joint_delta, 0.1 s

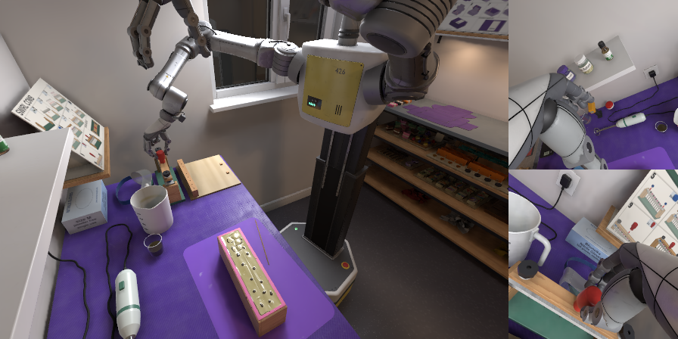R joints 82 83 -101 99 -119 41 -113, 624 -428 175, -1 0 -100, 97 -25 0, 23, tips 15 31 134, 26 71 135, 7 71 135, -11 47 60. L joints 111 39 -63 89 79 -97 73, 675 -6 606, 0 0 -100, -100 0 0, 104, tips 9 10 133, 25 -112 135, 6 -113 135, -11 -113 131. Torso joints 885. Base. Camera 893 461 687, -54 -61 -58, -74 67 -1

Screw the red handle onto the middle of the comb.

R496497500497496498503485t500518495i499490498m500492497r500499500 B500500500
